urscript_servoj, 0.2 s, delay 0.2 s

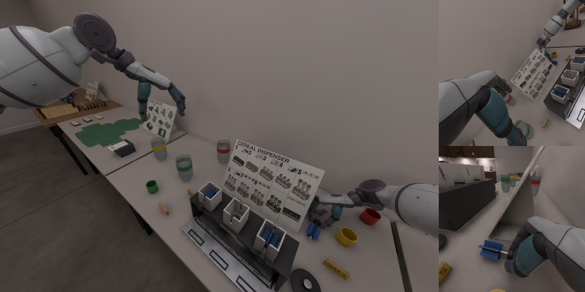R joints 107 41 -122 67 -24 60 113, 707 -236 24, -47 17 -87, 35 94 0, 12, tips 22 35 153, 23 82 155, 8 54 92. L joints 114 84 -65 113 106 -77 -10, 581 418 486, 2 2 -100, -75 66 0, 110, tips 22 7 153, 30 -123 155, 6 -123 155. Torso joints 481. Base. Camera 197 35 683, 76 33 -56, 39 -92 0
servoj([1.8712, 0.7209, -2.1297, 1.1726, -0.4212, 1.0441, 1.9802]) # right
rq_move(229) # right
set_thumb([0.022, 0.035, 0.153]) # right
set_index([0.023, 0.082, 0.155]) # right
set_middle([0.008, 0.054, 0.092]) # right
servoj([1.9833, 1.4628, -1.1310, 1.9638, 1.8512, -1.3464, -0.1791]) # left
rq_move(19) # left
set_thumb([0.022, 0.007, 0.153]) # left
set_index([0.030, -0.123, 0.155]) # left
set_middle([0.006, -0.123, 0.155]) # left
set_torso([0.481])
set_base([0.000, 0.000, 0.0000])

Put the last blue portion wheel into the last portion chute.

rq_move(255) # right
set_thumb([0.023, 0.052, 0.148]) # right
set_index([0.026, 0.065, 0.150]) # right
set_middle([0.009, 0.054, 0.088]) # right
rq_move(20) # left
set_base([0.000, 0.000, 0.0002])
